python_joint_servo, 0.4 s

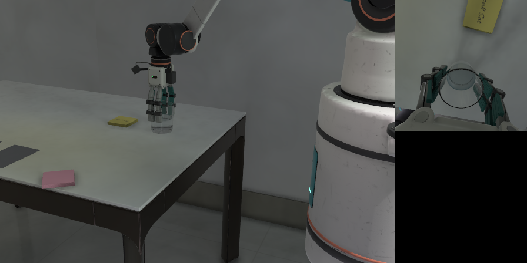R joints 30 72 137 0 90 -30, 692 -379 709, 0 0 -100, 0 -100 0, 76. Torso joints 108. Camera 44 857 1146, 36 -87 -34, -92 -39 1
arm.servo_j([0.521, 1.257, 2.388, 0.000, 1.566, -0.521])
arm.gripper.move(0.076)
torso.move(0.108)

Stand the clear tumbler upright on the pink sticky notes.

arm.servo_j([0.521, 1.244, 2.381, 0.000, 1.568, -0.521])
arm.gripper.move(0.062)
